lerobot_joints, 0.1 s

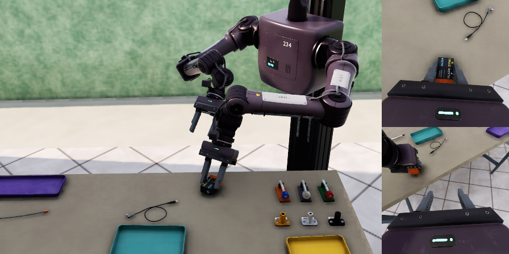R joints 60 24 -57 112 -77 -59 126, 546 18 86, 72 27 -64, 35 -94 0, 62. L joints 79 34 -74 82 -78 -43 147, 666 205 30, 56 19 -81, 33 -94 0, 39. Torso joints 584. Camera 1340 1027 850, -52 -69 -50, -79 62 -4
{"right_j1.pos": 60.1, "right_j2.pos": 24.2, "right_j3.pos": -57.0, "right_j4.pos": 111.9, "right_j5.pos": -77.4, "right_j6.pos": -58.7, "right_j7.pos": 125.9, "right_grip.pos": 56, "left_j1.pos": 78.6, "left_j2.pos": 34.5, "left_j3.pos": -74.5, "left_j4.pos": 81.5, "left_j5.pos": -78.0, "left_j6.pos": -42.7, "left_j7.pos": 146.6, "left_grip.pos": 36, "t1.pos": 583.5}

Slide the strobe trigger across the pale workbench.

{"right_j1.pos": 60.1, "right_j2.pos": 24.3, "right_j3.pos": -57.0, "right_j4.pos": 112.0, "right_j5.pos": -77.1, "right_j6.pos": -58.8, "right_j7.pos": 125.7, "right_grip.pos": 56, "left_j1.pos": 78.0, "left_j2.pos": 33.9, "left_j3.pos": -74.5, "left_j4.pos": 81.1, "left_j5.pos": -78.1, "left_j6.pos": -43.6, "left_j7.pos": 147.8, "left_grip.pos": 51, "t1.pos": 584.5}
